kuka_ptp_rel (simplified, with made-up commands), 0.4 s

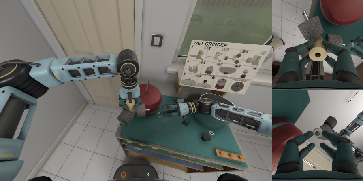R joints 71 76 -102 108 -9 51 25, 393 -142 1003, 1 98 -20, -62 17 77, 22, tips 19 -18 131, 19 20 131, -19 14 130, -19 -15 130. L joints 99 24 -88 108 -80 94 1, 388 23 1074, -1 1 -100, 11 -99 -1, 18, tips 19 18 130, 19 -17 130, -19 -16 130, -19 16 130. Torso joints 744. Base. Camera 136 -2 1444, 68 -1 -73, -1 -100 0

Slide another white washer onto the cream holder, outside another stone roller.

R: PTP_REL {A1 -2.19, A2 -0.65, A3 0.45, A4 -3.57, A5 6.79, A6 6.30, A7 -0.37}
R: GRIP(6.9)
L: PTP_REL {A1 -0.03, A2 -4.52, A3 -0.38, A4 -3.47, A5 -0.26, A6 -0.57, A7 0.97}
L: GRIP(3.1)
